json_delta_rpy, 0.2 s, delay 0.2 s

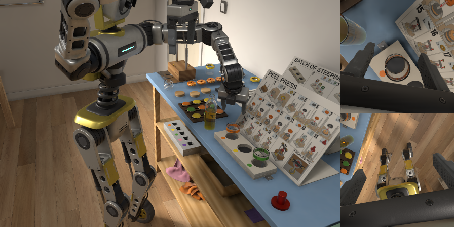R 392 -94 463, 0 0 -100, 0 -100 0, 110. L 503 181 137, -2 41 -91, 100 6 0, 72. Base. Camera 783 -876 716, -42 76 -49, 88 48 0

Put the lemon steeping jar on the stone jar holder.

{"left": {"position": {"x": -22.1, "y": 40.8, "z": 8.9}, "rotation": {"roll": -0.5, "pitch": 0.2, "yaw": 2.4}, "grip": 0.68}}
